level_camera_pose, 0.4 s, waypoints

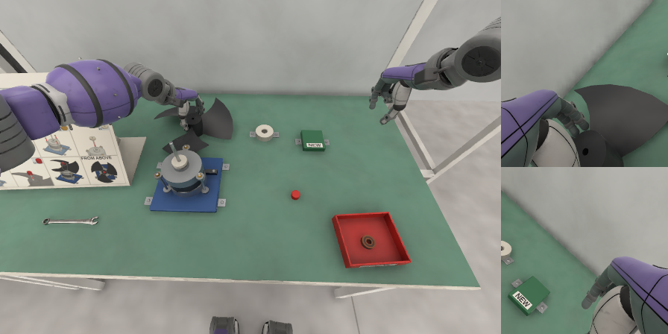R 304 336 395, 0 100 0, -15 0 99, 22, tips 15 21 124, 15 73 126, 7 43 74, -10 40 66. L -190 483 530, 0 100 0, -39 0 -92, 68, tips 15 -5 124, 24 -88 125, 6 -88 125, -10 -40 66. Base. Head 4 55. Camera 538, 0 82 57, 100 0 0
R576584349500600500485500599022t500500500i500500500m500500500r500500500 L453621382500600500461500408068t500500500i500500500m500500500r500500500 B500500500 E500500

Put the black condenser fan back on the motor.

Ri500499500m500501499 L453621382500600500461500408057t500494500i500506500m500507500r499500500
